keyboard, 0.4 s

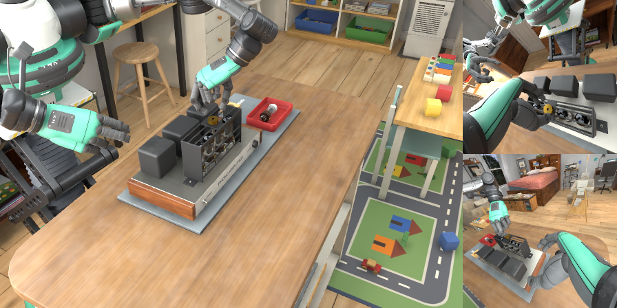R -252 469 702, 24 70 67, 94 0 -33, 65, tips 15 7 124, 24 87 125, 6 87 125, -10 40 66, -22 39 60. L -47 521 880, 0 100 0, 98 0 19, 28, tips 19 -23 124, 24 -67 126, 6 -66 125, -10 -43 56, -22 -41 51. Base. Camera 738, 0 60 80, 100 0 0

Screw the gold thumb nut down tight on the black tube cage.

L> d8 r23 w44 i3 q26 j3 z38 thumb -3 11 0 index 0 -12 0 middle 0 -15 0 ring 0 3 7 little -1 0 4
